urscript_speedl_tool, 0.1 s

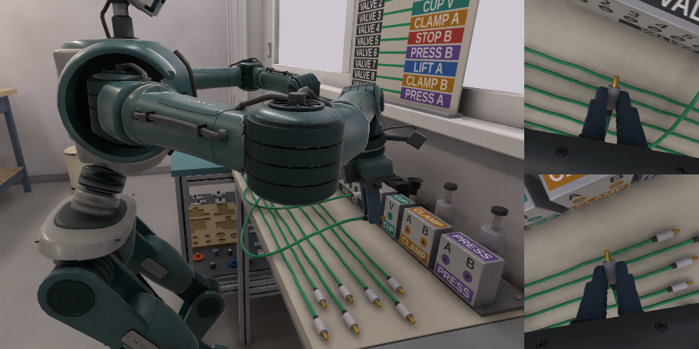R 204 285 565, 19 98 -1, 9 -3 -100, 12. L 136 287 866, 16 98 9, 34 3 -94, 12. Base. Camera 1184, 0 34 94, 100 0 0

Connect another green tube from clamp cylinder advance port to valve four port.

speedl(in_tool([0.089, -0.031, 0.084, 0.19, 0.11, -0.37]), a=5) # right
rq_move(255) # right
speedl(in_tool([0.091, 0.069, 0.079, -0.19, 0.10, 0.37]), a=5) # left
rq_move(255) # left
set_base([0.000, 0.000, 0.00])
